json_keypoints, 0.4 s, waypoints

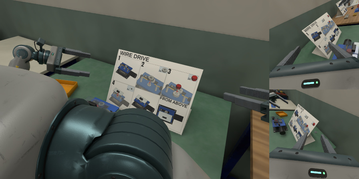R 426 -514 1126, 77 50 -39, 57 -82 8, 60. L 598 89 1073, 40 -87 -30, -91 -35 -21, 128. Base. Camera -47 -266 1445, 79 15 -60, 20 -98 2
{"right": {"points": [333.2, -573.5, 1172.9, 403.5, -481.2, 1122.5, 448.7, -546.8, 1128.8]}, "left": {"points": [549.7, 192.6, 1109.7, 530.1, 63.1, 1057.5, 665.2, 114.5, 1089.3]}, "base": [0.0, 0.0, 0.000]}

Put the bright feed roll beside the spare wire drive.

{"right": {"points": [541.3, -638.2, 1150.9, 556.6, -529.8, 1087.7, 626.7, -568.2, 1089.3]}, "left": {"points": [549.6, 192.9, 1109.6, 529.9, 63.4, 1057.5, 665.1, 114.7, 1089.3]}, "base": [0.0, 0.1, 0.000]}
